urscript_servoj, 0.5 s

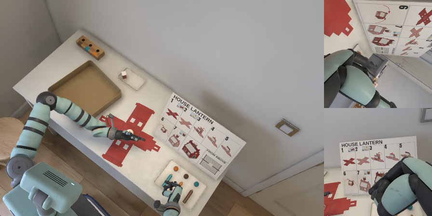R joints 59 120 -32 127 -68 32 -125, 477 -247 306, 15 76 -63, 98 -20 -1, 0, tips 18 37 68, 14 40 105, 5 37 63. L joints 103 57 -114 107 -69 -49 -5, 565 11 177, 25 -73 63, -41 51 75, 59, tips 13 11 103, 12 -86 105, 5 -37 62. Torso joints 163. Base. Camera 233 -330 1549, 35 24 -91, 68 -73 7
servoj([1.0336, 2.0893, -0.5576, 2.2109, -1.1865, 0.5654, -2.1752]) # right
rq_move(255) # right
set_thumb([0.018, 0.037, 0.068]) # right
set_index([0.014, 0.040, 0.105]) # right
set_middle([0.005, 0.037, 0.063]) # right
servoj([1.7899, 0.9902, -1.9844, 1.8724, -1.1978, -0.8550, -0.0926]) # left
rq_move(68) # left
set_thumb([0.013, 0.011, 0.103]) # left
set_index([0.012, -0.086, 0.105]) # left
set_middle([0.005, -0.037, 0.062]) # left
set_torso([0.163])
set_base([0.000, 0.000, 0.0000])

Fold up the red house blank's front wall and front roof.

servoj([1.0368, 2.0910, -0.5561, 2.2098, -1.1827, 0.5687, -2.1776]) # right
set_middle([0.005, 0.036, 0.062]) # right
servoj([1.5071, 0.8762, -1.6267, 2.0727, -0.3724, -1.3462, 0.9232]) # left
set_thumb([0.012, 0.010, 0.103]) # left
set_index([0.012, -0.089, 0.104]) # left
set_torso([0.161])
